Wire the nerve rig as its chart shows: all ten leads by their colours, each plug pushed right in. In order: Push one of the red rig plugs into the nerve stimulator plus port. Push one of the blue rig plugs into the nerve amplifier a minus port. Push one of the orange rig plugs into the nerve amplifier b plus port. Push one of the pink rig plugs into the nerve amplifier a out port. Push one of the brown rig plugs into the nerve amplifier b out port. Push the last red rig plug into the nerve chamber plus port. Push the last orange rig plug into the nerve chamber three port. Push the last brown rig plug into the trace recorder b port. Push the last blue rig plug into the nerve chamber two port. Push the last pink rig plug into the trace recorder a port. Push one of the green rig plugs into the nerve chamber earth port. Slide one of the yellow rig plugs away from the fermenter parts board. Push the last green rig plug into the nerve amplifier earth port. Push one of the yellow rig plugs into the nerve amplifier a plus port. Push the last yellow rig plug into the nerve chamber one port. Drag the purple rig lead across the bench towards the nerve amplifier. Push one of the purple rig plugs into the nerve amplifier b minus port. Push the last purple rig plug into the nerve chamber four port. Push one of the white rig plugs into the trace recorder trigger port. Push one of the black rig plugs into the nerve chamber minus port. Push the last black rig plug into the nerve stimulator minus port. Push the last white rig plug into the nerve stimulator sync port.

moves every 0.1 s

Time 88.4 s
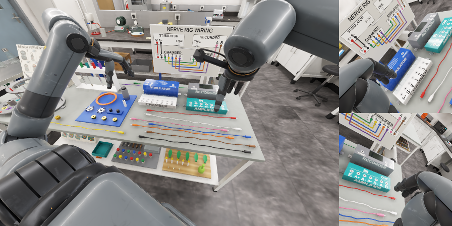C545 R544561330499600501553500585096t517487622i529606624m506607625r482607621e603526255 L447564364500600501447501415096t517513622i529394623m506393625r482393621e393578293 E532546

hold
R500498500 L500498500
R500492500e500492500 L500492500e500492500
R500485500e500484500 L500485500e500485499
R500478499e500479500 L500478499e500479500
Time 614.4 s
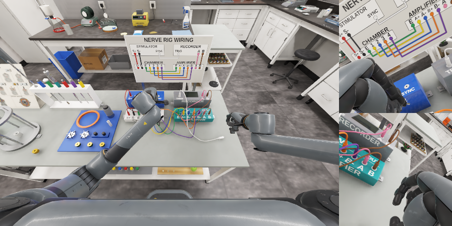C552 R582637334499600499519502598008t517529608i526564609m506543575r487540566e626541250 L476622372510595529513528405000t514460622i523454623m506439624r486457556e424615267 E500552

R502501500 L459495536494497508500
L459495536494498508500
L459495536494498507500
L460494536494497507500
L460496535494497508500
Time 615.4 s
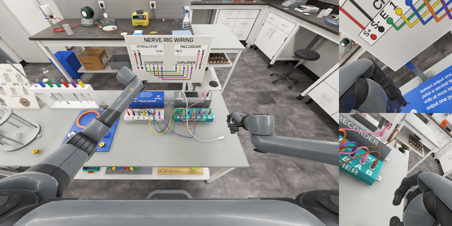C552 R583637334500600500519500598008t517529608i526564609m506543575r487540566e626541249 L441629401488599510516512402000t514460622i523454623m506439624r486457556e422600288 E500552

Lt503482493i499508497m500512495
Lt502489497i500504499m500509497r500499499
Lt502491498m500508497
Lt502490497
Lt503487496i500505498m500509497r500500501
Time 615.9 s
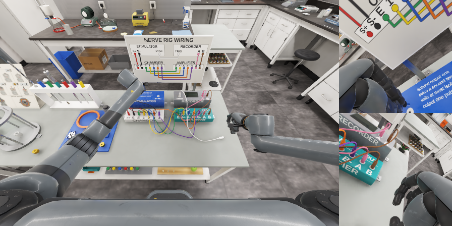C552 R583637334500600500519500598008t517529608i526564609m506543575r487540566e626542250 L442631401488599511516513402000t513462623i523455623m506439624r486457555e422600288 E500552

L500500499
L500500499500500502500
L499501500499500504500
L500501500497500507500
L500501499495500511500
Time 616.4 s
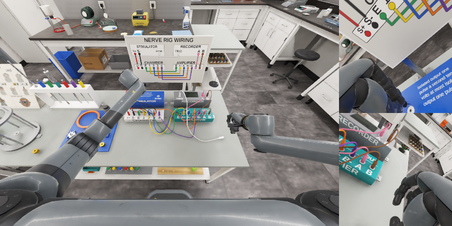C552 R583637334500600500519500598008t517529608i526564609m506543575r487540566e626542250 L441631401482598509515511402000t514462623i523455623m506439625r486457557e423600289 E500552

L500501499495500512500
L501502499496500510500
L500501499498500506500
L500500500499500503500
hold
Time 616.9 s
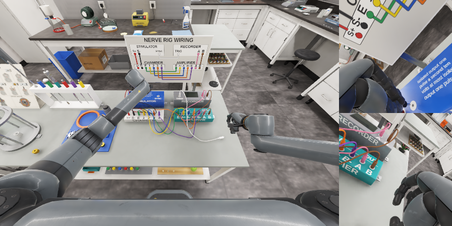C552 R583637334500600500519500598008t517529608i526564609m506543575r487540566e626542250 L441632401467594503514508401000t514462623i523455623m506439625r486457557e426597292 E500552

L500500500
hold
L501500499
L502501498
L502503498
L501504499
